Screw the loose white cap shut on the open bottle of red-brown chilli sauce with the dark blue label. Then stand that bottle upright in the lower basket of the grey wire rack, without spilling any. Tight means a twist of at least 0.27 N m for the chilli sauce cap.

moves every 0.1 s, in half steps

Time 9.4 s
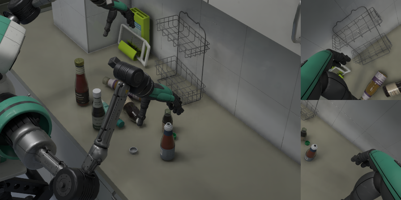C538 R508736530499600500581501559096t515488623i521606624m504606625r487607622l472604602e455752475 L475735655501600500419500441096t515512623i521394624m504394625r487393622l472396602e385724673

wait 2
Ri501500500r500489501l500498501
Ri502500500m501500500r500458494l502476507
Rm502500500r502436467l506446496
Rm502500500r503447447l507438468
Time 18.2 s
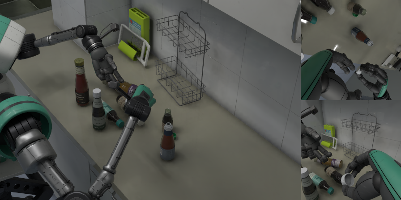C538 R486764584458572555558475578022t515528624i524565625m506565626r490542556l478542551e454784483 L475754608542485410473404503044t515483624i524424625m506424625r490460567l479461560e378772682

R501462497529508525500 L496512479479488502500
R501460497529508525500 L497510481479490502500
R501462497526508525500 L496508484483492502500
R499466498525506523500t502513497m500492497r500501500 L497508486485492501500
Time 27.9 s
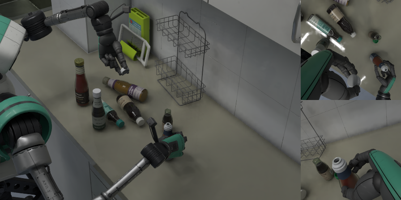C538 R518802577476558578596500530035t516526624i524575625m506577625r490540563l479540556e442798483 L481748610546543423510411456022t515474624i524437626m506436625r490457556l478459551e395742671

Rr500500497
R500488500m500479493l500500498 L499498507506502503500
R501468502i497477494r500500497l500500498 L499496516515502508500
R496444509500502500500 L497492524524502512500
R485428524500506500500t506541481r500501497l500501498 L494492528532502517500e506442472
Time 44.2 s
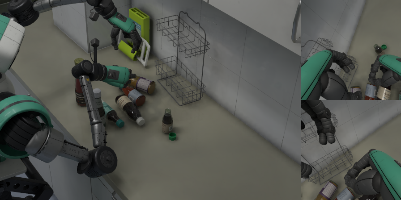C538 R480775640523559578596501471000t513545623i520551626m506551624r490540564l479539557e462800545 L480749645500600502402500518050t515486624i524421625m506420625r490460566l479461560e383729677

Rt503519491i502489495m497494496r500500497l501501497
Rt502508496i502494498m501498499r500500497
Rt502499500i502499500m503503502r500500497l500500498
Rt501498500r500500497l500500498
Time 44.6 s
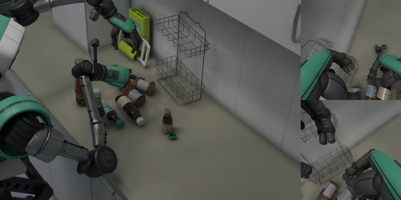C538 R480775640523559578596501471000t514546623i525550626m505552624r490540561l479540555e462800545 L480749645500600502402500518050t515486624i524421625m506420625r490460566l479461560e383729677

R499500503497498499500t500498500i500501500m500502501 L496502509500496500500
R498502513489492497500t500488502i501511502m500511502r500500501l500500501 L489508535500488500500
R496504522483484493500t500474502i502524502m500518501l501498503 L481516564500480500500
R495506530477478491500t500469500i500528500m501523500r500501505l500499505 L478522588499474498500
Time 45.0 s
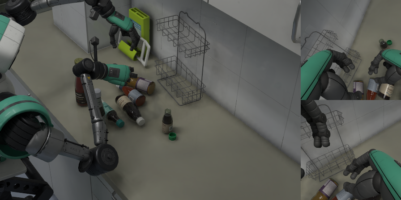C538 R480776642520563575597497476012t514535625i526560627m505562626r490540560l479539554e462798546 L479750651500600502401500510050t515486624i524421625m506420625r490460566l479461560e379730679

R495508534473476492500t500477499m501520499 L475526599499470498500
R495508534470476491500i498511498m501512499r500500504l500500503 L474526602499468498500e453510527
R493508535470474491500 L471526601498468501500
R493508535472474490500r500500502l500500501 L472526602498468501500
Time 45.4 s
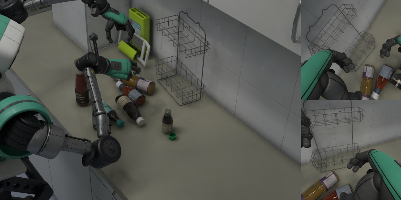C538 R478779650512577563599487497054t514512624i524581626m506581625r490540565l479538559e465793550 L473756674500600500401500486050t515486624i524421625m506420625r490460566l479461560e370733685

R493508535473474492500t501501501i499500500 L473526600500468500500
R493508535473474492500t501501501i500499500 L475524594500470500500
R493508535472474490500 L477522586500472500500e470506511
R494508537472476490500 L481518575500476500500
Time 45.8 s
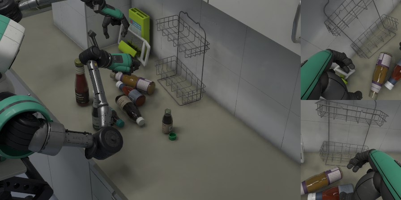C538 R477781657508587548597481518053t515513625i524581626m506581625r490541566l479539559e466788556 L468762693500600500406500466050t515486624i524421625m506420625r490460566l479461560e363736688

R493510535472476490500 L483514563502480499500
R493510535472474490500e504466529 L485512553500482500500
R493514535472474490500e503466528 L489510540500486500500
R494518532473476492500 L495506521
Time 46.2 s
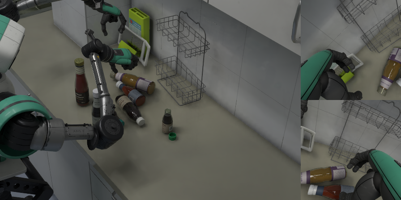C538 R476784663508595531590480539053t515513625i524581626m506581625r490541566l479539559e467781562 L465764702501600499410500456050t515486624i524421625m506420625r490460566l479461560e361737689

R496526527473476492500
R499534521475476491500
R502542517477478491500
R504546512480482492500
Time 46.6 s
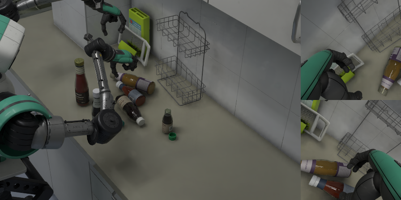C538 R476792667510598515581483556053t515513625i524581626m506581625r490541566l479539559e466779566 L465764703501600500410500456050t515486624i524421625m506420625r490460566l479461560e361737689

R505544506481484494500
R504540503486486494500
R504528503489490497500
R501516502
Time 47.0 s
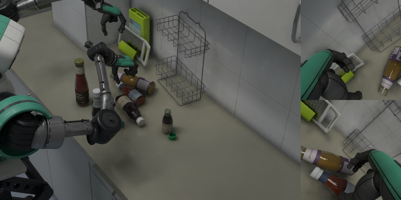C538 R477799667512599507576486563053t515513625i524581626m506581625r490541566l479539559e465779567 L465764703501600500410500456050t515486624i524421625m506420625r490460566l479461560e361737689

hold
R499500498
hold
R499498498499500498500
R500498500
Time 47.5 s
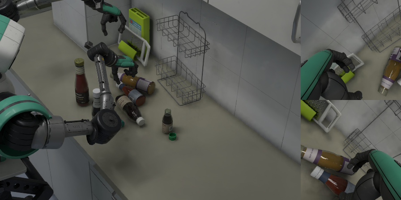C538 R477799667512599506576487564053t515513625i524581626m506581625r490541566l479539559e465779567 L465764703501600500410500456050t515486624i524421625m506420625r490460566l479461560e361737689

Re508484498
Re520460492
R500498500e529436487
R498496501e528424490
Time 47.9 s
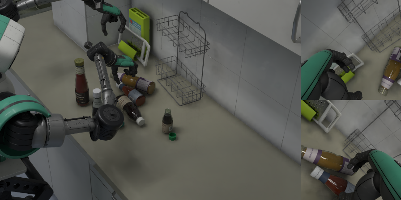C538 R477799668513599506576486564053t515513625i524581626m506581625r490541566l479539559e468772566 L465764703501600500410500456050t515486624i524421625m506420625r490460566l479461560e361737689

R498496501501500502500e524422490
Re517420493
Re511418494
R500496500e504418498
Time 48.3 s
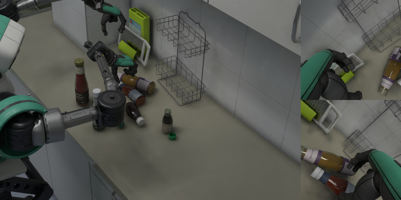C538 R477800668513599506576486564053t515513625i524581626m506581625r490541566l479539559e472756565 L465764703501600500410500456050t515486624i524421625m506420625r490460566l479461560e361737689

R498496501e496420502
Re489420506
Re488436504
R499498498502500499500
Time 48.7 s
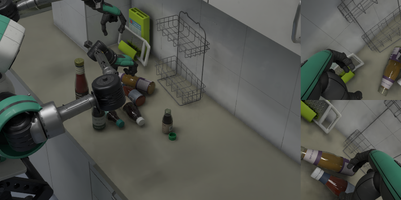C538 R477799667513599506576487564053t515513625i524581626m506581625r490541566l479539559e471741565 L465764703501600500410500456050t515486624i524421625m506420625r490460566l479461560e361737689

hold
hold
hold
hold
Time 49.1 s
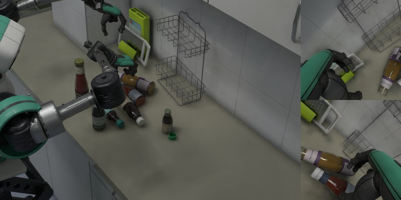C538 R477799667513599506576486564053t515513625i524581626m506581625r490541566l479539559e471740565 L465764703501600500410500456050t515486624i524421625m506420625r490460566l479461560e361737689

R501516502498500501500
R503536501
R504548500498498501500e499518507
R506546499e499516507
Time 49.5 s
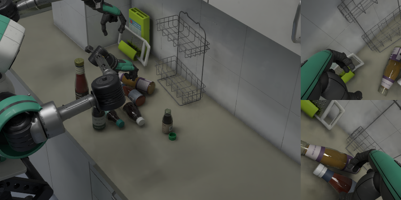C538 R478806668512599505576487564053t515513625i524581626m506581625r490541566l479539559e470743566 L465764703501600500410500456050t515486624i524421625m506420625r490460566l479461560e361737689

R504542500
R503540501
R504532503
R503526501
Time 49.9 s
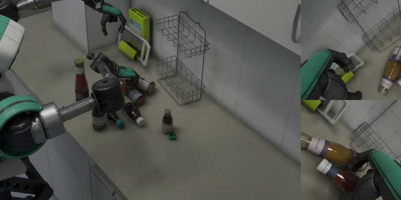C538 R478814668512599505576487564053t515513625i524581626m506581625r490541566l479539559e470746567 L465764703501600500410500456050t515486624i524421625m506420625r490460566l479461560e361737689

R503520501
R502516499
R500512500m500499500
hold
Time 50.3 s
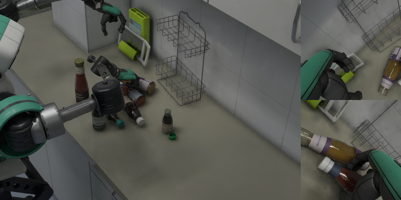C538 R479817668512599506575487564054t515513625i524581626m506583625r490541566l479539559e470748567 L465764703501600500410500456050t515486624i524421625m506420625r490460566l479461560e361737689

hold
Rm500497500
hold
hold
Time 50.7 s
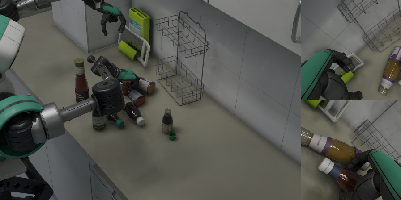C538 R479817668512599506575487564053t515513625i524581626m506581625r490541566l479539559e470749568 L465764703501600500410500456050t515486624i524421625m506420625r490460566l479461560e361737689

hold
hold
hold
hold
hold
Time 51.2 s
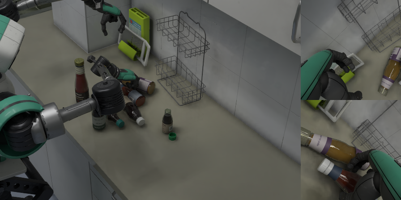C538 R479817668512599505575487564053t515513625i524581626m506580625r490541566l479539559e470749568 L465764703501600500410500456050t515486624i524421625m506420625r490460566l479461560e361737689

hold
R499502498t500504500i500495500
R499504498t500505500 Lt501492499i499504500m500504499r500500499l500499499
R499504498i500494500m500501500 Lt500498500i500502500m500503500r500500501
Rt500504500i500494500 Lt500493499i499504500m500504499r500499500
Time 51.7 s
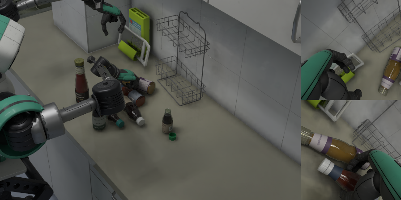C538 R479817668512599506575487564047t515516625i524576626m506580625r490541566l479539559e470749567 L465764703501600500410500456045t515482624i524423625m506422625r490460566l479461559e361737689

Rt500504500i500494500 Lt501484497i499508499m500508498r500499498l501500498
Rt500504500i500499500 Lt500501500i500500501m500501500r499500500l500500501
Rt500504500 Li501498500m500498501r500500501
Rt500507499i499494499m500496500
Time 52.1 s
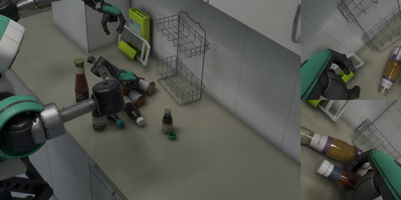C538 R478818668512599506575487564043t515520625i524574626m506581625r490541566l479539559e470749567 L465764703501600500410500456037t515478624i523425626m506426625r490460566l478461559e361737689

Rt502524493i498484496m500488497r500500498l500501498
Rt504538486i497476493m499480495r500500497l501500497
Rt505542482i497475492m499480493l501501497
R500496500t505542482i497473492m499479494r500500497l501501497
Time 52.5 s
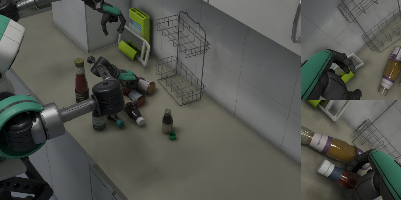C538 R478818668512599506575487564037t515523624i524572625m506577625r490541563l479539557e470749567 L465764703501600500410500456043t515482624i524424625m506424625r490459566l478461560e361737689

R501480497501502502500r500500497
R502456499504502503500i497473491m500479493l500500498e503476489
R502426499509502504500r500500497l500500498e508464480
R499404498513502507500e510462472
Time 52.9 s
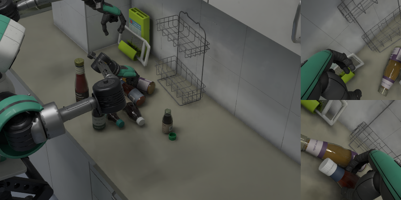C538 R479810668511599508576487563034t515523624i524571626m507575625r491541560l479540554e471745565 L465764703501600500410500456043t515482624i524424625m506424625r490459566l478461560e361737689

R502394495519502510500t505542481m499483494r499501497l500501498e515466463
R503394492524504515500t505536483i496473491m499484495l500501498e516468453
R505420488528504519500t503516492i498485495m500493499r500501498e520484447
R506442486531504520500t499480510i501508504m501508507r500499508l500498507e520496444
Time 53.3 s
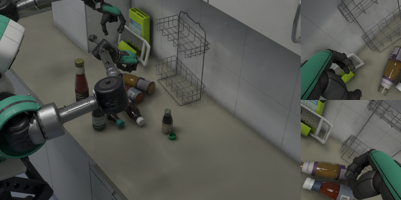C538 R479792667503598521579485560000t516551615i523555622m506557619r490541558l479541552e474739556 L465764703501600500410500456043t515482624i524424625m506424625r490459566l478461560e361737689

R505470488521504514500t499485509i501503503m501505506
Rt499488507i500501502m500503504
Rt500500502m500497501
R498500501i500495500m500495500
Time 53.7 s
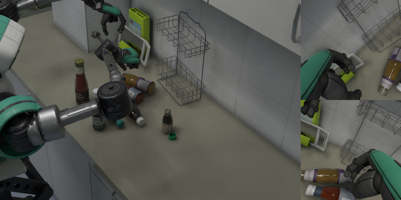C538 R479786666496595532581484556006t515538624i524557625m506561625r490540566l478539559e476739551 L465764702501600500410500456043t515482624i524424625m506424625r490459566l478461560e361737689

Rt500504500i500496500m500496500
Rt500500501i500499500m500498500
R500506500496500497500t500490500i499509500m500506500
R498516501493500495500t500484500i500515500m500512500
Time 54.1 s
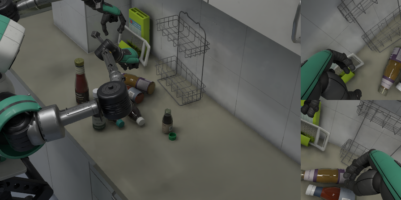C538 R479786666496595532581484556000t515540625i524554625m506557625r490540566l478539559e476739552 L465764703501600500410500456043t515482624i524424625m506424625r490459566l478461560e361737689

R496526502489500492500t500480500i500519500m500516500
R497532504486498491500t500480500i500519500m500518500
R499534503485498490500t500484500i500516500m500515500
R497536504485498490500
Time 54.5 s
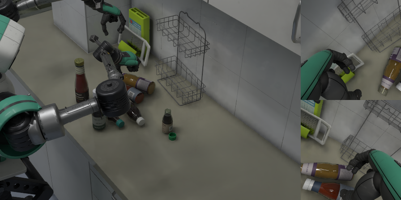C538 R479793666502597523580485558047t515516625i524578625m507579625r490540566l478539559e475740556 L465764703501600500410500456043t515482624i524424625m506424625r490459566l478461560e361737689

R498534501485500490500
R496532502485500490500t500498500
R496528502486500491500e488496524
R498528501487500493500
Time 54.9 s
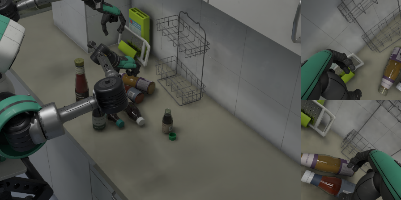C538 R479800666509599513579485560057t515511625i524583625m507583625r490540566l478539559e473741561 L465764703501600500410500456043t515482624i524424625m506424625r490459566l478461560e361737689

R499524503490500494500
R498522501490500494500
R498518501492500493500
R498516501493500495500
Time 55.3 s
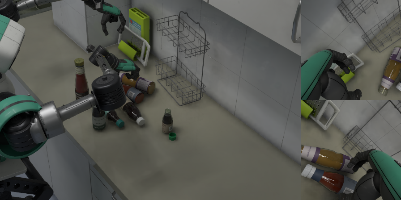C538 R479804666513599506578486561057t515511625i524583625m507583625r490540566l478539559e471742565 L465764703501600500410500456043t515482624i524424625m506424625r490459566l478461560e361737689

R498512501
R500504500497498499500
hold
hold
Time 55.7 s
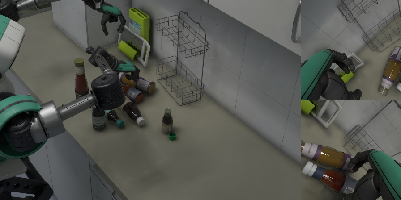C538 R479806666514599504577486562057t515511625i524583625m507583625r490540566l478539559e470742566 L465764703501600500410500456043t515482624i524424625m506424625r490459566l478461560e361737689

hold
R501512502500502500500
R504526503
R504534503
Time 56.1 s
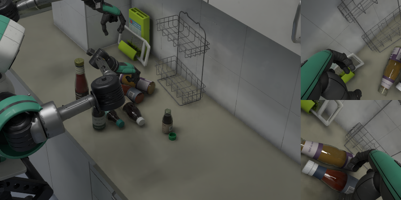C538 R479809667514599504578486561057t515511625i524583625m507583625r490540566l478539559e470744567 L465764703501600500410500456043t515482624i524424625m506424625r490459566l478461560e361737689

R503530501
R503526501
R503524501
R503520501
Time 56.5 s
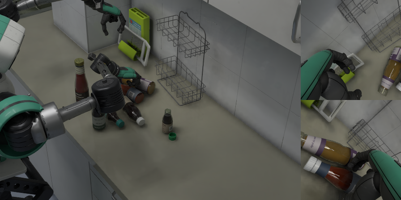C538 R480815667514599504578486562057t515511625i524583625m507583625r490540566l478539559e470747568 L465764703501600500410500456043t515482624i524424625m506424625r490459566l478461560e361737689

R503518501e497504504
R503516501e497502504
R500512500
hold
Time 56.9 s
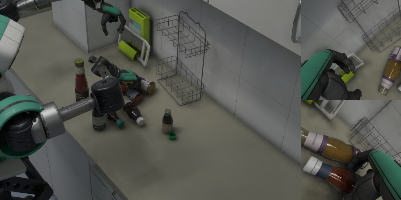C538 R480818667514599504578486562057t515511625i524583625m507583625r490540566l478539559e470748568 L465764703501600500410500456043t515482624i524424625m506424625r490459566l478461560e361737689

R500502500
hold
hold
hold
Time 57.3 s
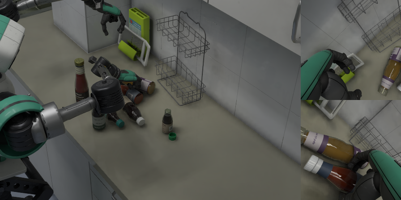C538 R480818667514599504578486562057t515511625i524583625m507583625r490540566l478539559e470748569 L465764703501600500410500456043t515482624i524424625m506424625r490459566l478461560e361737689

hold
Rt500505500i500495500m500495500
hold
Rt500505500i500495500m500495500
Rt500504500i500495500m500501500
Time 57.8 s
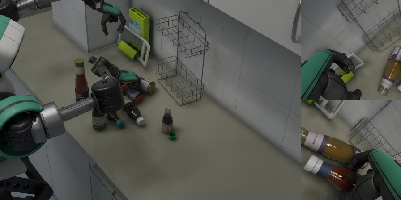C538 R480818667514599504578486562049t515514625i524578625m507580625r490540566l478539559e470748569 L465764703501600500410500456043t515482624i524424625m506424625r490459566l478461560e361737689

Rt500499500i500495500
Rt500501500i499500500m500499500
Rt501518497i499492499m499490498r500500499l501501499
Rt503535491i498485497m499482496r500500497l501501497
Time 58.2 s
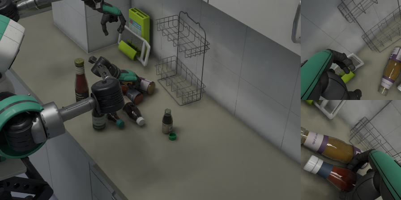C538 R480818667514599504578486562047t515516625i524577625m506579625r490540565l479539559e470748569 L465764703501600500410500456043t515482624i524424625m506424625r490459566l478461560e361737689

Rt504545484i498478495m499478493
Ri498478494r500500497
Rt504544483i498475493m500476492r500500497l500500498
Rl500500498
Rr500500497l500500498
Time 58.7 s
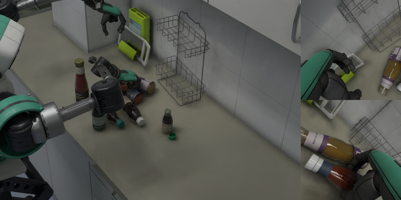C538 R480818667514599504578486562044t515518624i524576625m507578625r490540561l479540555e470748569 L465764703501600500410500456043t515482624i524424625m506424625r490459566l478461560e361737689

Rr500501497l500501498
hold
Rm498476492r500501497l500501498
R500494500
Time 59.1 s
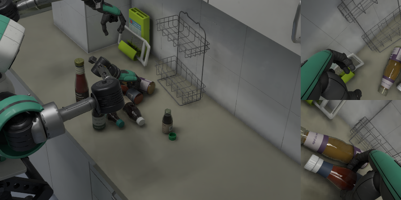C538 R480818667514599504578486562044t515518624i524576625m507578625r490541558l478541553e470748569 L465764703501600500410500456043t515482624i524424625m506424625r490459566l478461560e361737689

R500490500
R500482500r500501499l500501499
R499476498
R499470498
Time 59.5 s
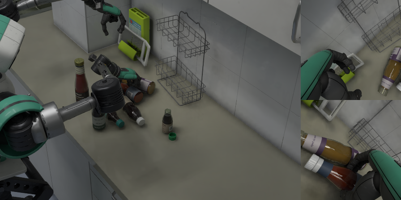C538 R481815667514599504578486562044t515517624i524576625m506578625r490542556l478542551e470747568 L465764703501600500410500456043t515482624i524424625m506424625r490459566l478461560e361737689

R499466498
hold
R498488501
hold
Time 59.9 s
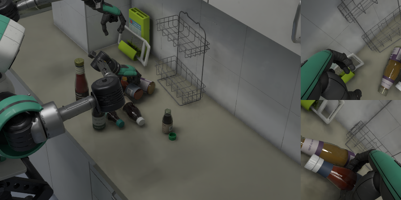C538 R480811667514599504578486562044t515517624i524576625m506578625r490542556l478542551e470746567 L465764703501600500410500456043t515482624i524424625m506424625r490459566l478461560e361737689

hold
hold
R501472497506502503500
R501446497513502507500e510478477
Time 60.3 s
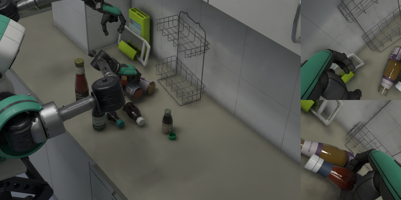C538 R481809667513599506578486561044t515517624i524576625m506578625r490542556l478542551e470745567 L465764703501600500410500456043t515482624i524424625m506424625r490459566l478461560e361737689

R503420494520504512500e515470465
R503412492524504515500e518474457
R503420489528506519500e521484449
R505440488532506522500e521496446
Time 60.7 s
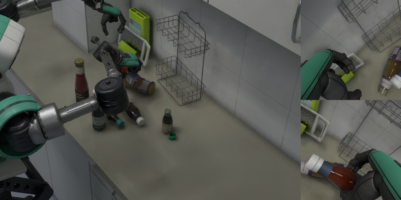C538 R481793667502597523582485555044t515517624i524576625m506578625r490542556l478542551e474740558 L465764703501600500410500456043t515482624i524424625m506424625r490459566l478461560e361737689

R506464486533508524500e522510443
R505478484533508524500e521520441
R505484484533506524500e519524445
R507486483534506523500e516526444 L501494497
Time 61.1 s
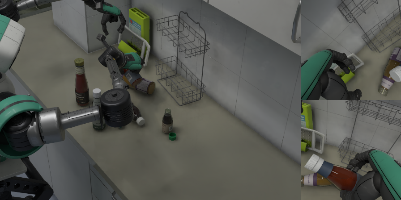C538 R481789665488589545587487548044t515517624i524576625m506578625r490542556l478542551e478743547 L465764703501600500410500456043t515482624i524424625m506424625r490459566l478461560e361737689

R504490482534506523500e513532448 L503484485500496500500
R505488484534508523500e510532450 L509466470500494500500
R505488484533506524500 L515452456500490500500
R504490482533506524500 L518444448500488500500
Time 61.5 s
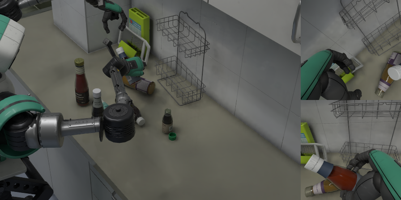C538 R482786662478573565591491541044t515517624i524576625m506578625r490542556l478542551e480750537 L468757696501600499413500451043t515482624i524424625m506424625r490459566l478461560e363734688

R505492484533506524500 L520440442500488500500
R503492485534508523500 L523440441500488500500
R503490485533508521500 L526444437502488499500
R503492485533506521500 L527450434502490499500
